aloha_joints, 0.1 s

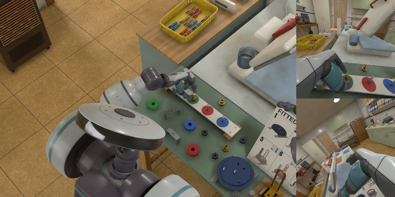R joints 58 75 -7 131 -110 62 -77, 619 -284 1386, 43 77 -47, 87 -50 -2, 119, tips 21 -14 152, 30 130 154, 6 130 155. L joints 28 36 -11 111 40 -59 49, 697 237 873, 15 -56 -82, -97 -26 0, 17, tips 22 -32 153, 23 -85 155, 9 -55 84. Torso joints 504. Camera -258 -520 2547, 39 44 -81, 68 -73 -6
[0.490, 0.626, -0.193, 1.932, 0.692, -1.028, 0.849, 0.14, 0.022, -0.032, 0.153, 0.023, -0.085, 0.155, 0.009, -0.055, 0.084, 1.014, 1.312, -0.126, 2.293, -1.912, 1.081, -1.337, 1.00, 0.021, -0.014, 0.152, 0.030, 0.130, 0.154, 0.006, 0.130, 0.155, 0.504]

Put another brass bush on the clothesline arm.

[0.523, 0.629, -0.189, 1.956, 0.693, -1.080, 0.877, 0.17, 0.021, -0.030, 0.153, 0.023, -0.085, 0.154, 0.009, -0.055, 0.088, 1.012, 1.313, -0.125, 2.292, -1.912, 1.079, -1.338, 1.00, 0.021, -0.014, 0.152, 0.030, 0.130, 0.154, 0.006, 0.130, 0.155, 0.504]
